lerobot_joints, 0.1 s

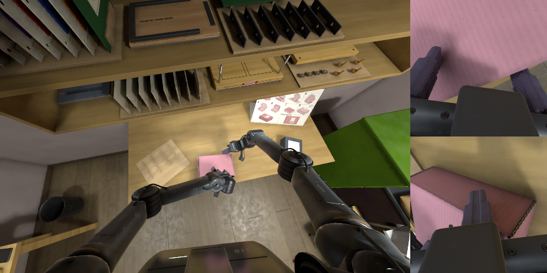R joints 43 20 -87 32 -46 30 88, 448 -161 66, -7 64 -77, 10 -76 -64, 0. L joints 27 0 -90 72 -24 -74 69, 302 -102 109, 35 6 -93, -62 -73 -28, 94. Torso joints 780. Base. Head -5 69. Camera 216 -5 1007, 36 -3 -93, -9 -100 0
{"right_j1.pos": 43.2, "right_j2.pos": 20.3, "right_j3.pos": -86.7, "right_j4.pos": 32.0, "right_j5.pos": -45.7, "right_j6.pos": 29.6, "right_j7.pos": 88.4, "right_grip.pos": 0, "left_j1.pos": 26.8, "left_j2.pos": 0.1, "left_j3.pos": -89.5, "left_j4.pos": 72.4, "left_j5.pos": -23.9, "left_j6.pos": -74.4, "left_j7.pos": 69.3, "left_grip.pos": 100, "t1.pos": 779.8, "forward.pos": 0.0, "left.pos": 0.0, "turn_left.pos": 0.0, "pan.pos": -5.0, "tilt.pos": 68.8}

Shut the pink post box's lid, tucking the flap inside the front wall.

{"right_j1.pos": 41.7, "right_j2.pos": 28.7, "right_j3.pos": -80.2, "right_j4.pos": 46.3, "right_j5.pos": -46.9, "right_j6.pos": 22.4, "right_j7.pos": 86.9, "right_grip.pos": 0, "left_j1.pos": 27.0, "left_j2.pos": 0.3, "left_j3.pos": -89.5, "left_j4.pos": 72.3, "left_j5.pos": -23.5, "left_j6.pos": -73.2, "left_j7.pos": 69.5, "left_grip.pos": 100, "t1.pos": 779.6, "forward.pos": -0.1, "left.pos": 0.1, "turn_left.pos": 0.0, "pan.pos": -5.0, "tilt.pos": 68.7}
